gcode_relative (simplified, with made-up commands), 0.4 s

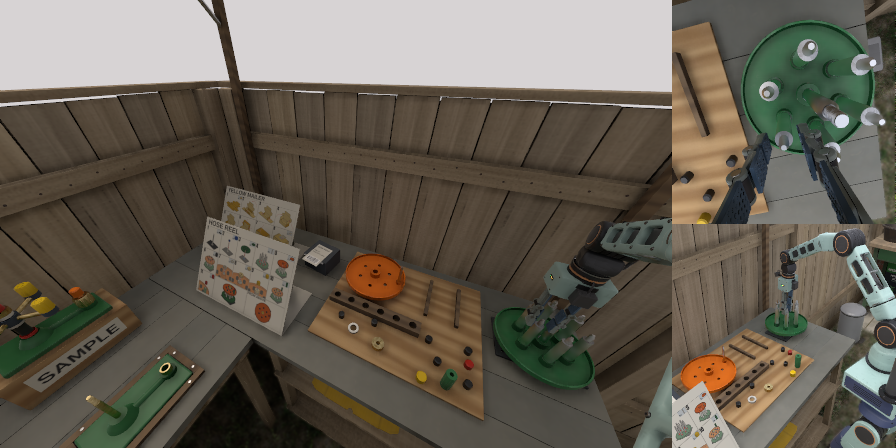R 615 -23 163, 0 0 -100, 25 -97 0, 36. Base. Camera -11 191 727, 64 52 -57, 63 -77 0

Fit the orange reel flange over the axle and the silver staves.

G91 G1 X-2.2 Y36.8 Z67.5 A0.3 B-1.1 C0.0 S56.5
